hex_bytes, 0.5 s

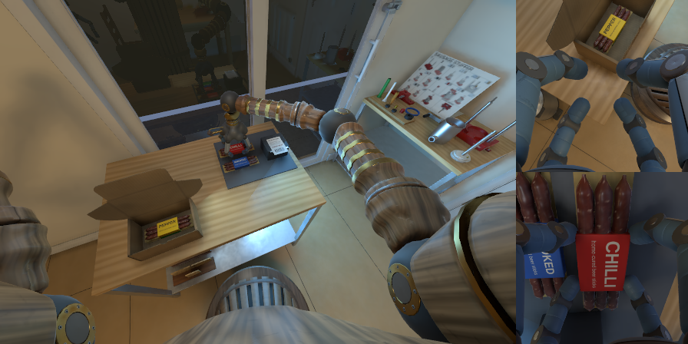R -117 699 665, -3 100 6, 41 -4 91, 76, tips 0 -48 178, 49 2 178, 2 48 178, -48 -2 178. L -546 445 66, 43 71 56, 86 -50 -4, 50, tips 0 35 179, 35 0 179, 0 -35 179, -34 0 178. Base. Camera 756, 0 81 59, 100 0 0

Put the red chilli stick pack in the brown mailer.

6E450751E678A7078CAF38008008007F97EF7FE7F48058037FB80E7FF800800800800800800BE8800800800800800800800800800800800800800800800
